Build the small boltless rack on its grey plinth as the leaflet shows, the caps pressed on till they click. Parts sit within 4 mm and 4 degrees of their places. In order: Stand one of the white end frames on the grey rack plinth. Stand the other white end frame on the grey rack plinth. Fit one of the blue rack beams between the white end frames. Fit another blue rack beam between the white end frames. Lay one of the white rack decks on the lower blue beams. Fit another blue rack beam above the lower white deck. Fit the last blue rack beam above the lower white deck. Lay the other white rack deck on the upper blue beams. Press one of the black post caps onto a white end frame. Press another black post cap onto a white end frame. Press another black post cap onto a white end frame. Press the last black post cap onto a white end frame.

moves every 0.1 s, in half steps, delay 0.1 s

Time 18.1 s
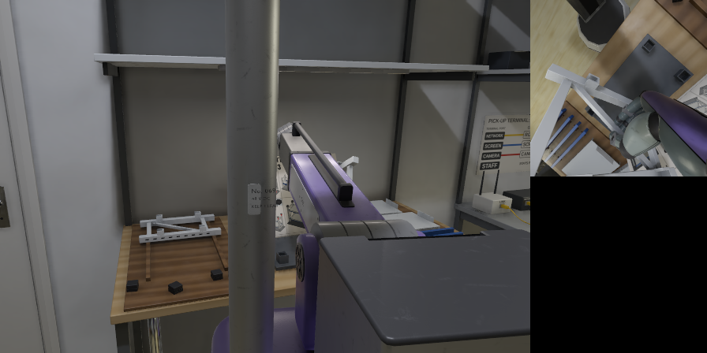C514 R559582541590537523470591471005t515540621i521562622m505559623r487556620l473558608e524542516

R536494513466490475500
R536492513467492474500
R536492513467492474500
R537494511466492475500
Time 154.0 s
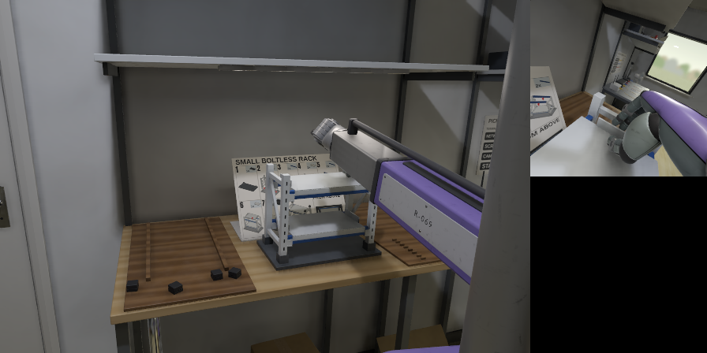C514 R575567549510590542588472539021t513528623i522564623m504565623r488563619l472564608e555533491

R493450489496500511500t502505499m500497500r500499500
R496462488496500511500t502507499
R499476491r500498500
hold
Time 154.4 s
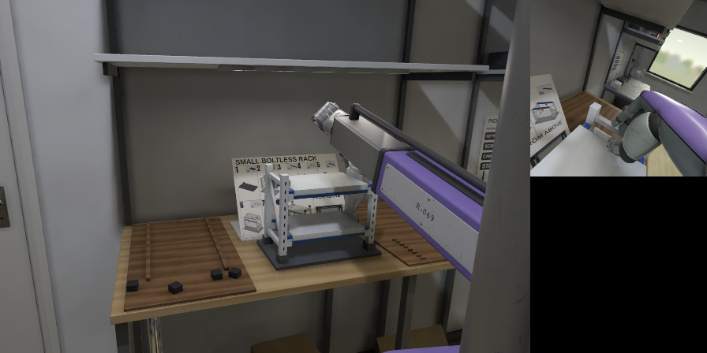C514 R574558548505592539589479540015t515532622i521562623m504562623r488563620l472564608e556524490

hold
hold
R486502480499496502500t500498499i500503500m500502500r500502500l500503500
R467504459499494502500t500494499i500506500m500506500r500506500l500506500
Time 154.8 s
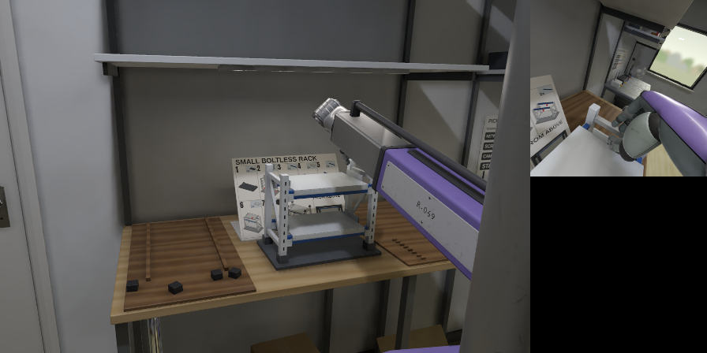C514 R574557547504592539589479540014t515533622i521562623m504562623r488562620l472564608e555524489

R449506434499492502500t500491500i499509500m500509500r500509500l500509500
R435510418499490502500t500489500i500511500m500511500r500510500l501509499
R427512411497488503500i500508499r500508500l500508499
R424514413497488503500t500495500i500505499
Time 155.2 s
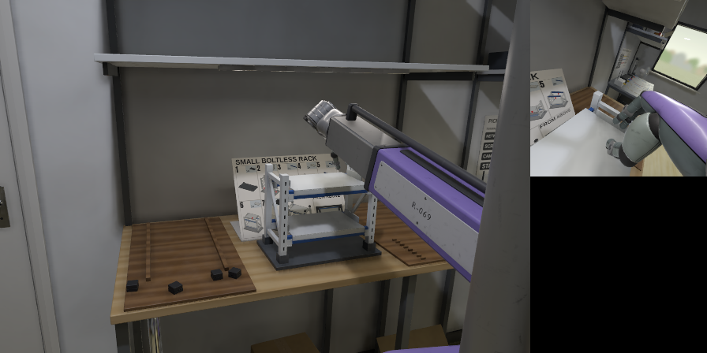C514 R564559536501592539587480545030t515525622i521570624m504571623r488571620l473572608e549526477

R424516415497486503500
R421518416497486503500
R418518419497484503500
R417520423496484501500
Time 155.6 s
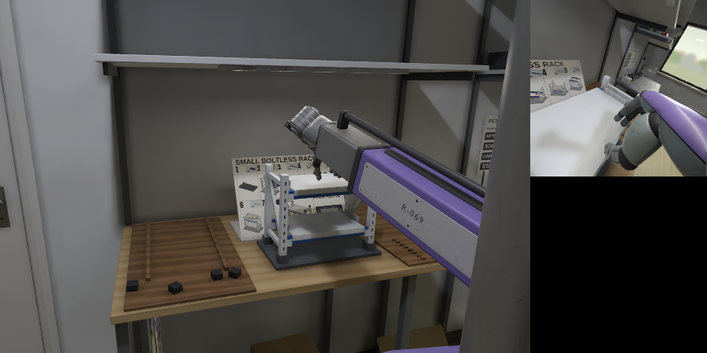C514 R547563518496593538583482553040t515521622i521575623m504575623r488576620l473577607e540528460

R415522428496482501500
R411524431494480500500
R408524435494480500500
R407526438494480500500
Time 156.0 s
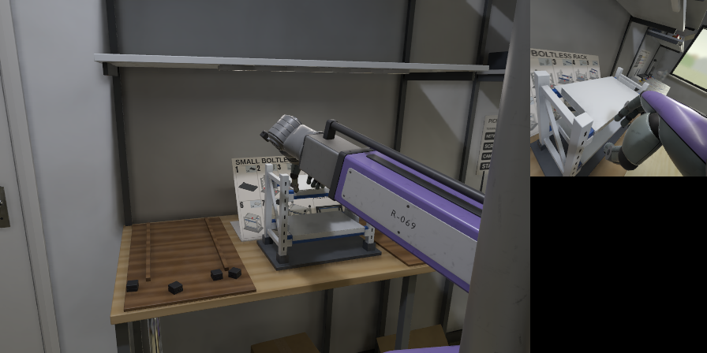C514 R527568501492594534574483565040t515520622i521575623m504575623r488576620l473577607e526533442

R404528442494478500500
R402532445494476498500
R403532450492474497500
R400532453492474497500
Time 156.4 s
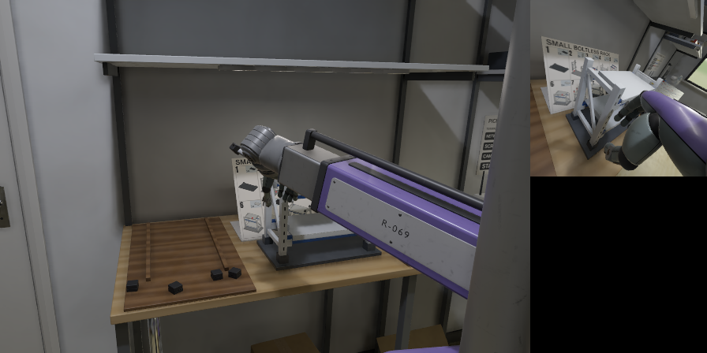C514 R507574488488595529563484576040t515520622i521575623m504575623r488576620l473577607e514537432

R398534459493474496500
R398536465493472496500
R398538469493472496500
R397538473491470495500
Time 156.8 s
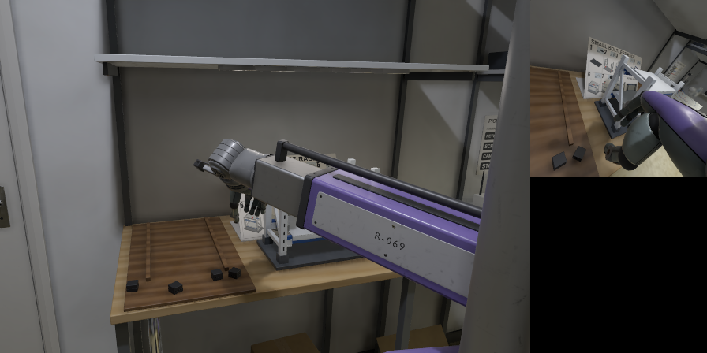C514 R485582480487597522547486587040t515520622i521575623m504575623r488576620l473577607e500542427

R394538476492470493500
R395540481492470493500
R394542487492470493500
R393544491492468493500
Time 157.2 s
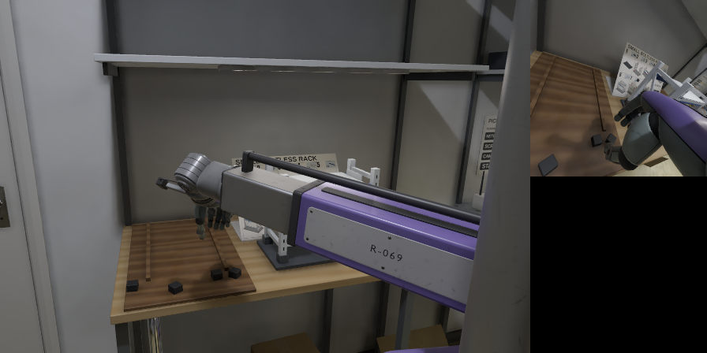C514 R463591474490598514527489596040t515520622i521575623m504575623r488576620l473577607e484548426

R394544493492468493500
R392544495492466493500
R393544497492466493500
R392544499492468493500
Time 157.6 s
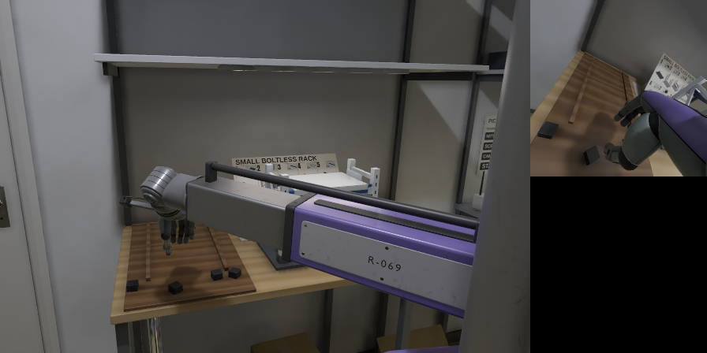C514 R443599473493599507507493600040t515520622i521575623m504575623r488576620l473577607e471552428

R396544500492468491500
R403548500492470493500
R432548500495478496500
R468544500498490499500
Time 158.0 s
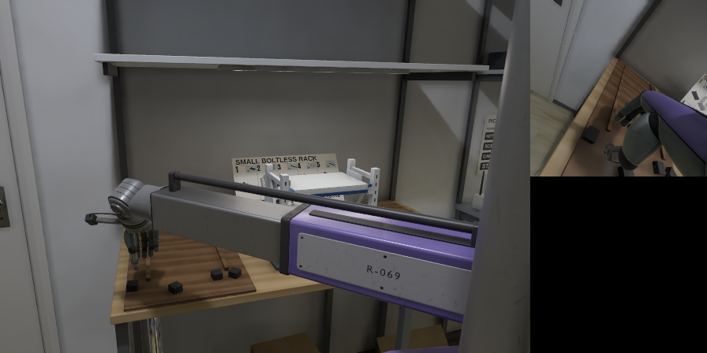C514 R420611472500600500482500598040t515520622i521575623m504575623r488576620l473577607e450561433

R491526501
hold
hold
hold
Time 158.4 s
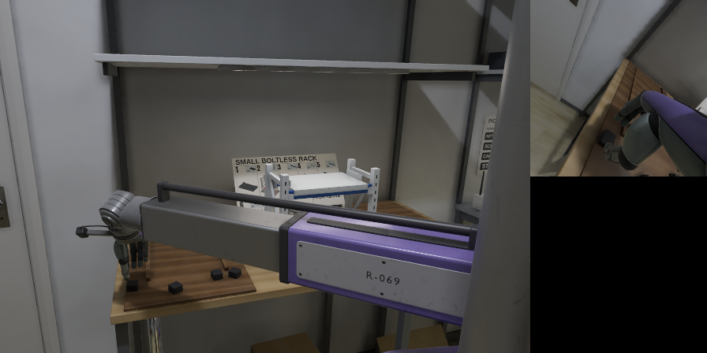C514 R417616472500600500479500598040t515520622i521575623m504575623r488576620l473577607e449564433

hold
hold
R502498501
hold
hold
R502496501
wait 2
R503512499500498500500
R503528499
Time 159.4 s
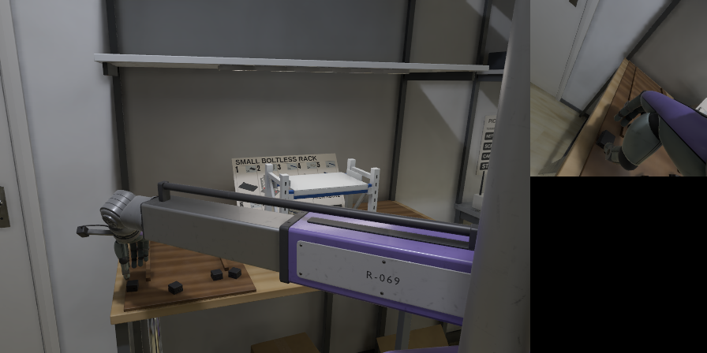C514 R417616472500600500479500598040t515520622i521575623m504575623r488576620l473577607e449565434

R503534499
R503530499
R503526499
R503524499
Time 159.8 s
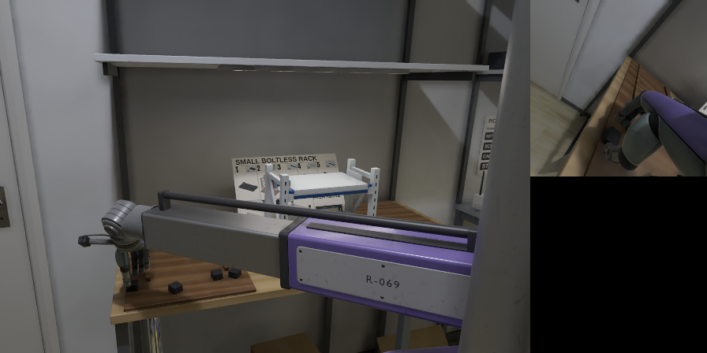C514 R417622472500600500479500598040t515520622i521575623m504575623r488576620l473577607e450570434

R501512498
hold
R503498499
Rt500504500i500498500m500497500r500495500l500496500
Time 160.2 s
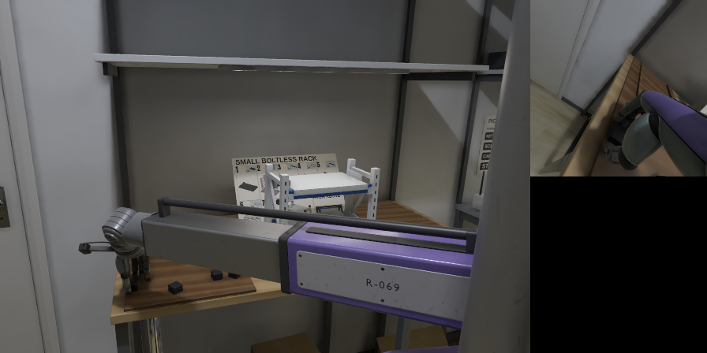C514 R417625472500600500479500598040t515520622i521575623m504575623r488576620l473577607e450573434

Rt500507500i500495500m500493500r500492500l500492500
Rt500510500i500491500m500490500r500489500l500490500
Rt500510500i500490500m500489500r500494500
Rt500503500i500491500m500495500r500494500l500494500
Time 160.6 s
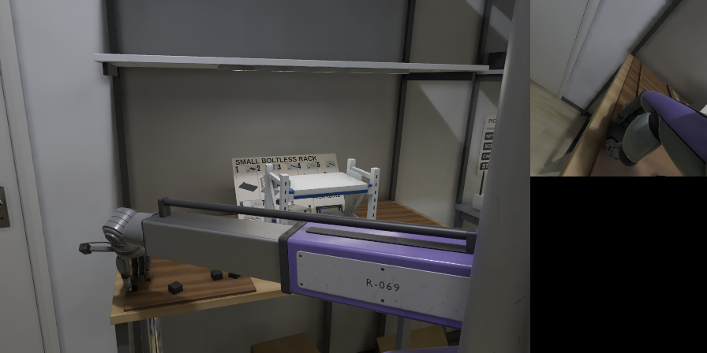C514 R417626472500600500479500598024t515528622i521568623m504567623r488566620l473568607e450573434

Rt500501500i500501500m501500500
Rt502518493i500493498m501496498
Rt505534484i499485495m501491496
Rt506540479i499478493m500487495
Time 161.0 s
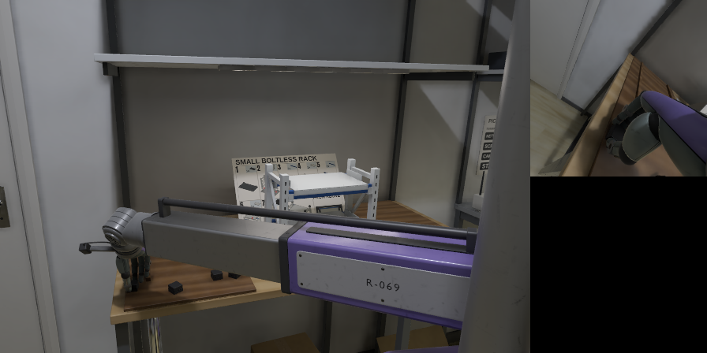C514 R417626472500600500479500598022t515531621i521568623m504567623r488562620l473564607e450573434

Ri499477492m500486494
R503486499t505537478i499474491m500484493
R503466499t505537479
R502452501t504535480i500475492
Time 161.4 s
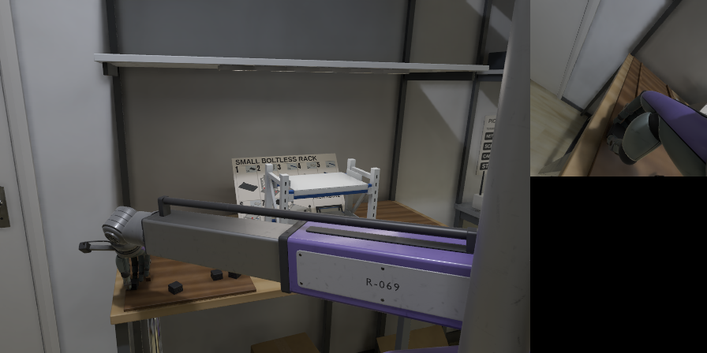C514 R417623472500600500479500598020t516533621i518569623m503567623r487562620l473564607e450570434

R500450500t503533482m502485494
R501462498t502531484i502476493m502486495
R503478499t502529486i500478494m501487495
Rt501528487i500479494
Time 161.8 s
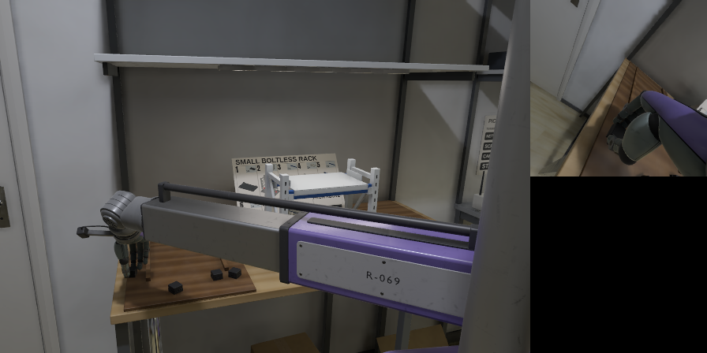C514 R417615472500600500479500598021t516532621i521569623m504568623r487562620l473564607e450564433

Rt501526488
Rt501525488i500480494m501487495
R504496501t501525489i499482495m501488495
R517484512
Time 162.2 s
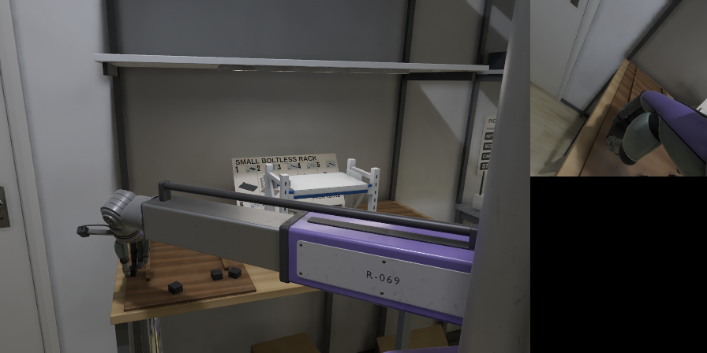C514 R417615472500600500479500598021t515531621i522568623m504567623r487562620l473564607e450564434

R533468526501500498500t503529487i499481495m501487495
R553450542t503530485i499480494
R567436552
R575430558
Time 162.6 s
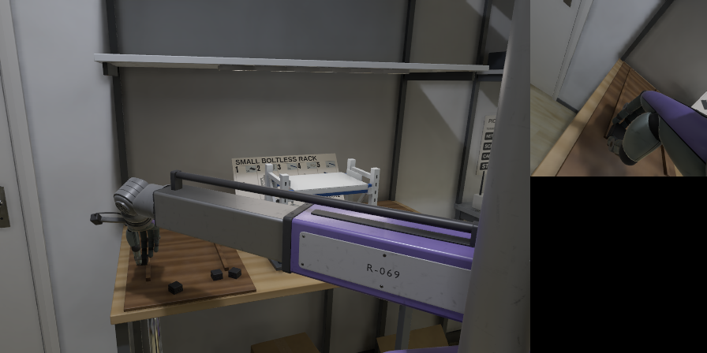C514 R427606480500600500478500598021t515531621i522567623m504567623r487562620l473564607e458556440

R575428560503498499500t504534482i498478493m501486494
R575430560m501485494
R575428560i499477493
R573430557
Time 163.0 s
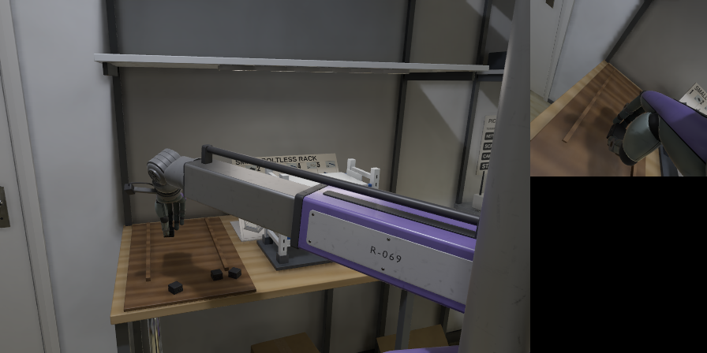C514 R442592493501600501477499597021t515531621i521567623m505567623r487562620l473564607e472544451

R575430560503500499500t504533483i500478493
R577430560503498499500t504532484i498479493m500486494
R578432561t504530485i498480494
R579436559501498498500
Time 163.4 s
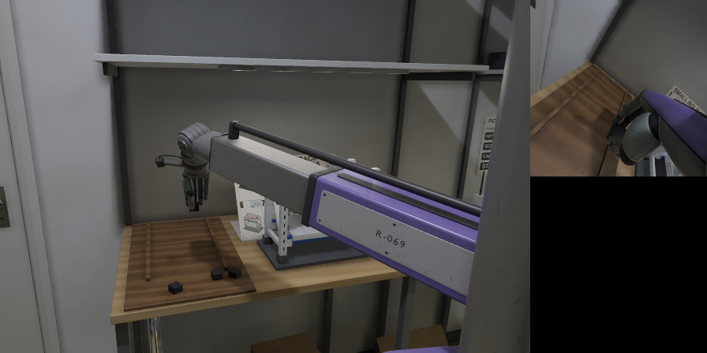C514 R457578506501600502476499597021t514531621i521567623m504567623r487562620l473564607e485532461

R579438559503496499500t504529486i499481494m500487495
R581442560502494501500
R584444563502494501500
R587448562500494500500
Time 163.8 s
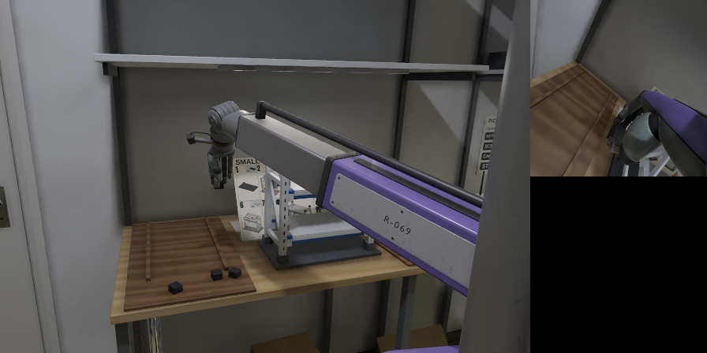C514 R473566519501600502473498596021t514531621i520568622m504567623r487562620l473564607e500522473

R589450562500492500500t505531485i500479494m501486495
R590456563502492501500
R592458563502492501500
R593462562501490503500
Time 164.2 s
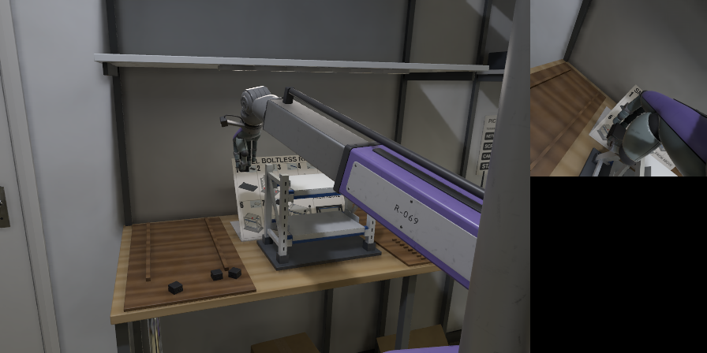C514 R492557532501600503467498594021t515531621i521568623m504567623r487562620l473564607e517514485

R588468558501488503500
R569484545t504530485
R545500528500496500500
R521506512500498500500t504529486i499480494
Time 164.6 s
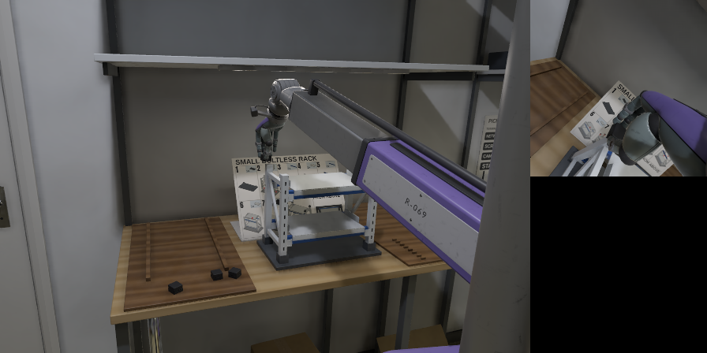C514 R505554542500600503462497592021t515531621i521568623m504567623r487562620l473564607e530512495

hold
hold
hold
hold
hold
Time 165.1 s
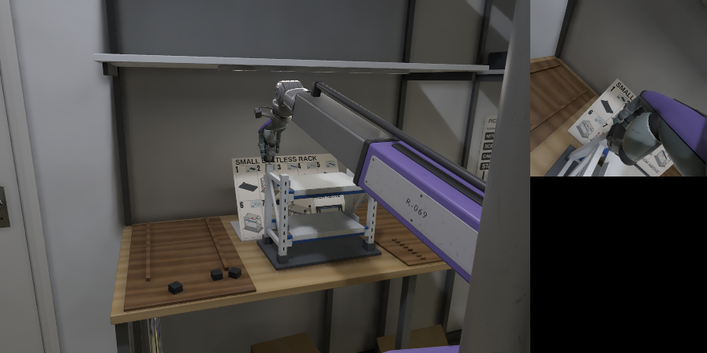C514 R506555543500600503461497592021t515531621i520568623m504567623r487562620l473564607e531512495

R504496495
hold
hold
hold
R501506496501502498500
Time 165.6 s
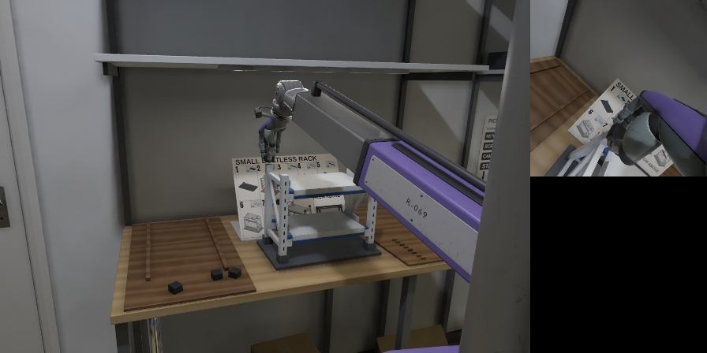C514 R506554543500600503461497592021t515531621i520568623m504567623r487562620l473564607e531512495

R501512496502504494500
R501516496
R503514497
R503510497t503529486
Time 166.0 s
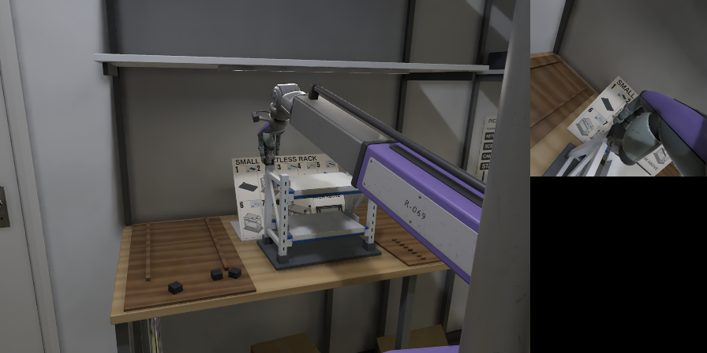C514 R506557542502600504463497593021t515531621i520568623m504567623r487562620l473564607e529514494

hold
hold
hold
R503504497
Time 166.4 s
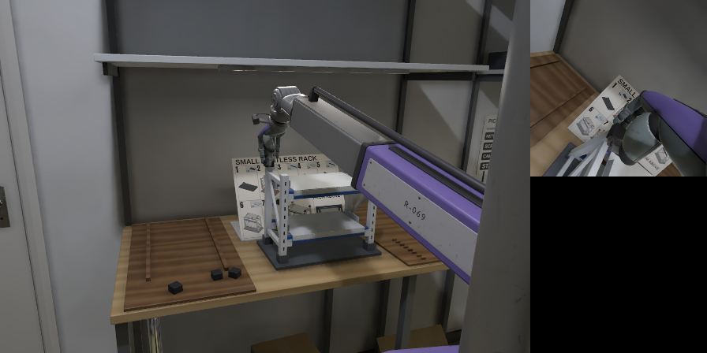C514 R506558543502600504463497593021t515531621i520568623m504567623r487562620l473564607e529515494

R503510497
R503514497
R503518497t503531485i500477493m500485494r500500499
Rt504533483i500475492m500484493
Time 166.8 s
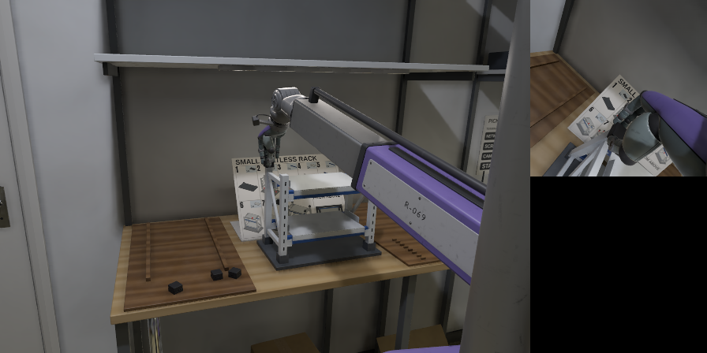C514 R506559542502600505463496593021t515532621i520568623m504568623r487562620l473564607e529517494

R503516499t506537478i500476492m500486494
Rt506538478i499475492
Rt506538477i499475492m501485495
R504508499
R504500499
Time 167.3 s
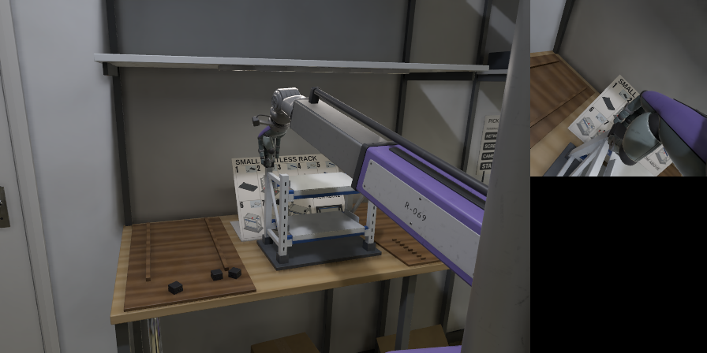C514 R506559542502600505463496593021t515533620i519569623m503568623r487563619l473564607e529517494

R502494501t506536479
R503488499t506535481i500476493m501485495
Rt505533482i500477494m501486495
Rt505532483i500479494m501487495
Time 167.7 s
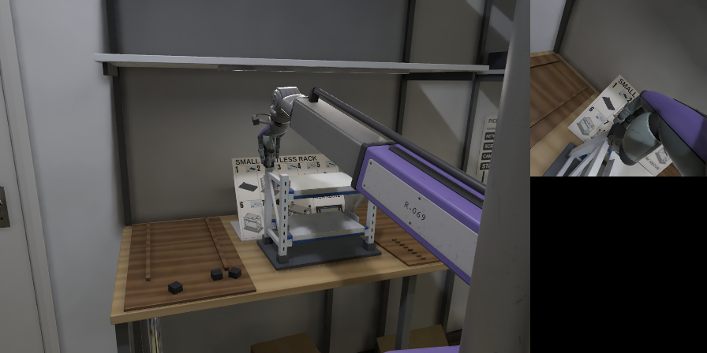C514 R506559542502600504463497593021t515533621i520569623m503568623r487563619l473564607e529516494

Rt504530484r500500501
R503490499t504529486i500481495m501488496
Rt504527486i500482495m501489496
Rt502515494i500491498m500494498
Rt500501500i499500500m499500500r500500499
Rt499500500i500501500m500501500r500501499l500501500
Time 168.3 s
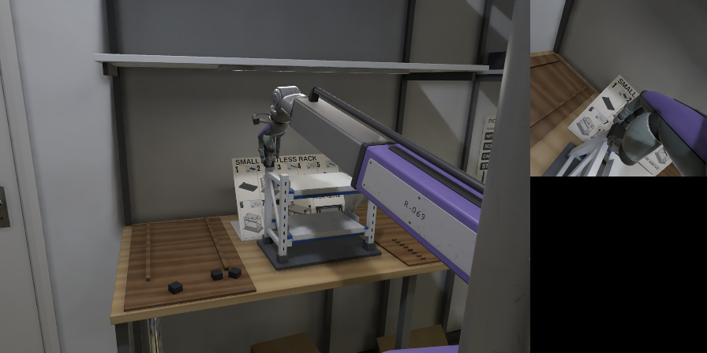C514 R506558543502600504463497593023t515531621i520569623m503569623r487562620l473564607e530515494

Rt500500499i500501500m500501500
Rt500500499m500501500r500502500l500502500
Rt500499500i500501500r500502500l500502500
Rt500495500i500504500m500504499r500506500l500506500
Rt500490500i500507500m501506499r500509500l500508500
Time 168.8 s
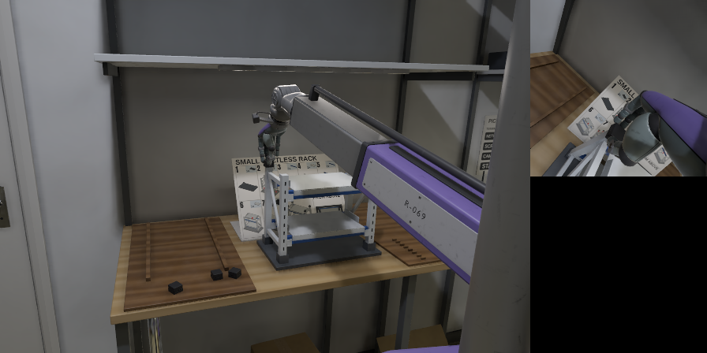C514 R506558543502600504463497593027t515530621i520572623m503571624r487564619l473566607e529515494

Rt500492501i501505500m501504500
Rt500496501i501502500m501501500r500505500l500503500
R503492497i501498500m500498500
R503478497
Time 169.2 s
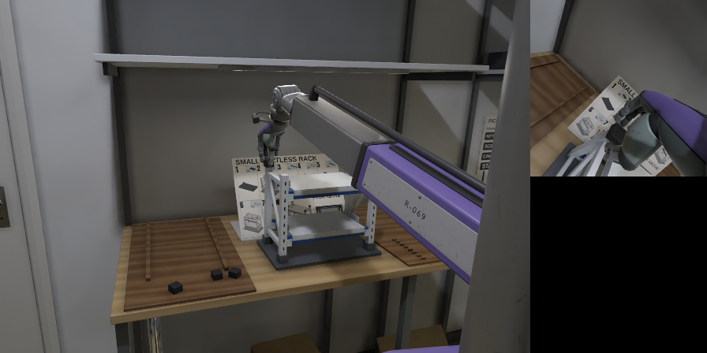C514 R506558543502600504463497593040t515521621i521577623m504576623r487573619l473573607e529515494

R503470497i500497500m500498500
R503468499i500497500
R503476499
hold
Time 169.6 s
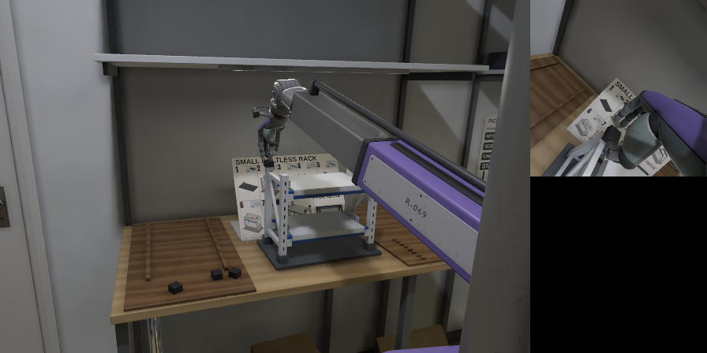C514 R506552542502600504463497593037t515522622i521574623m504573623r487573619l473573607e529510494

hold
hold
R486494480501500503500t500498500i500502500m500502500r500502500l500503500
R465492460503498503500
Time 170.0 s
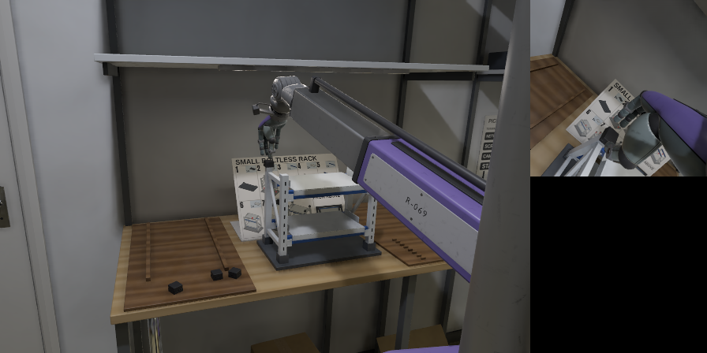C514 R506552542502600504463497593036t515522622i521573623m504573623r487573619l473573607e529510494

R445504439502498505500l500503500
R437524425501498504500l500502500
R443550421
R454570425499498502500
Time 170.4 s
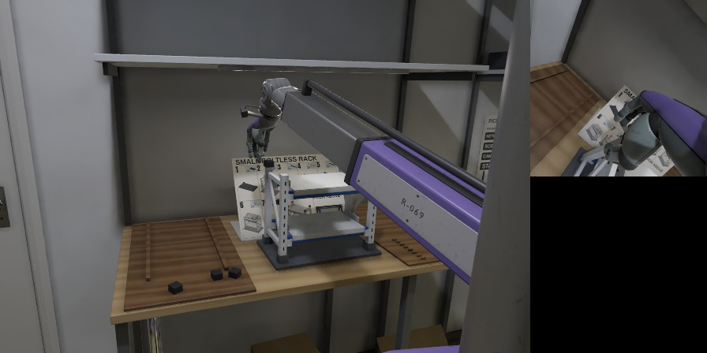C514 R494555529499600505462495592040t515520622i521575623m504575623r487575619l473577607e520515480

R463582430497498501500
R465588431496498501500
R466588433496498499500
R466586433
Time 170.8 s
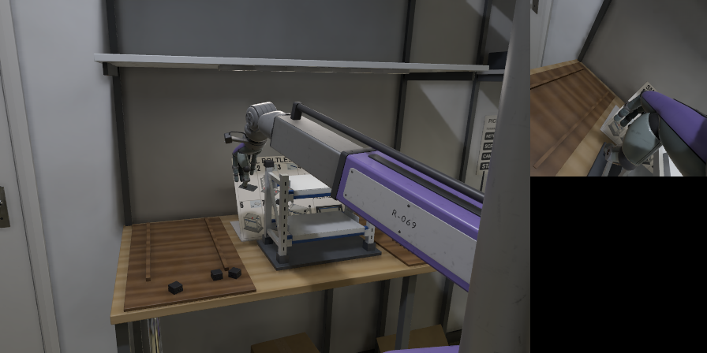C514 R487570517499600504461496592040t515520622i521575623m504575623r487575619l473577607e516527470

R466586433497498501500
R466586431496498501500
R464586433
R466588433498498499500
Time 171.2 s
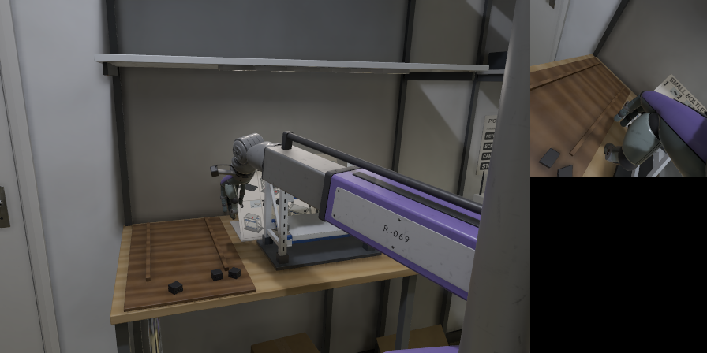C514 R478591501499600502460498592040t515520622i521575623m504575623r487575619l473577607e509546455

R467586436498498499500
R470584439496498499500
R480572459
R492556480
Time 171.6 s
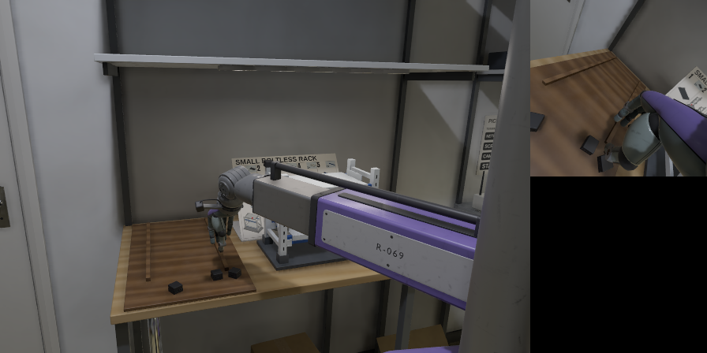C514 R472608489500600501459500591040t515520622i521575623m504575623r487575619l473577607e505558447

R498530493
hold
hold
hold
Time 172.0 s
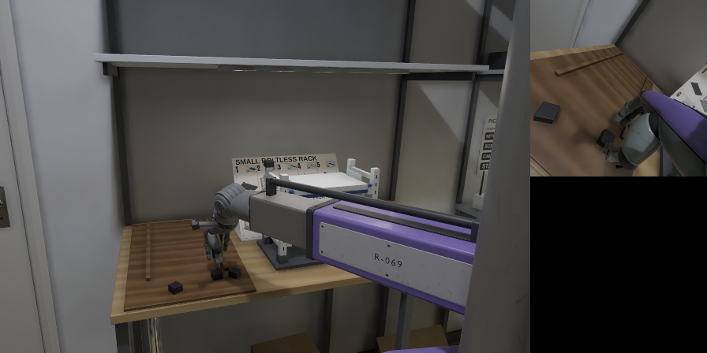C514 R470615487500600500459500591040t515520622i521575623m504575623r487575619l473577607e503564445

R503498499
hold
R502498501
R502498501
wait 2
R503514499
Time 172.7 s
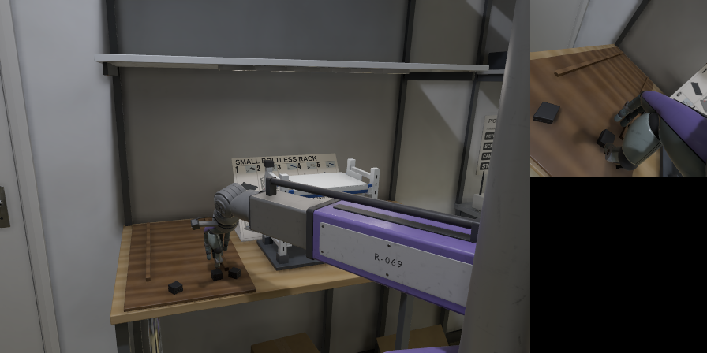C514 R470616487500600500459500591040t515520622i521575623m504575623r487575619l473577607e503564446

R502528501499498502500
R502534501
R502530501
R501528498
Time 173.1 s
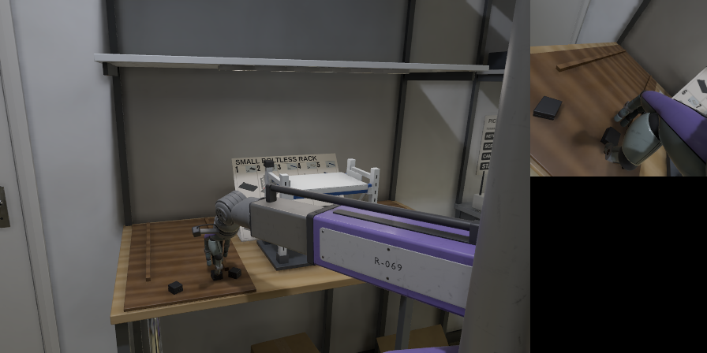C514 R470622487500600499458500591040t515520622i521575623m504575623r487575619l473577607e504570446

R501522498
R503512499
R503504499
hold
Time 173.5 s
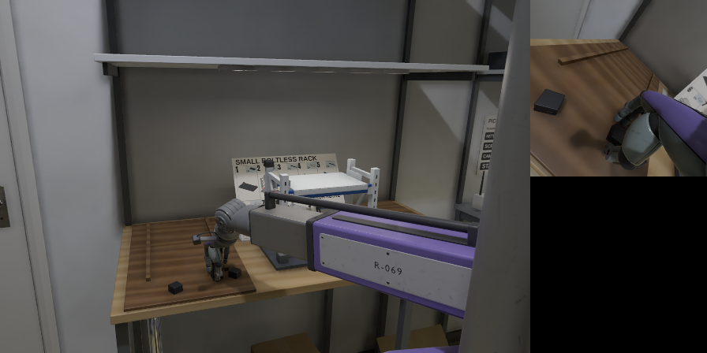C514 R470626487500600499458500591040t515520622i521575623m504575623r487575619l473577607e504573446

Rt500502500i500498500m500498500r500499500l500498500
Rt500505500i500494500m500494500r500495500l500494501
Rt500509500i500491500m500491500r500492500l500491500
Rt500511500i500490500m500489500r500490500
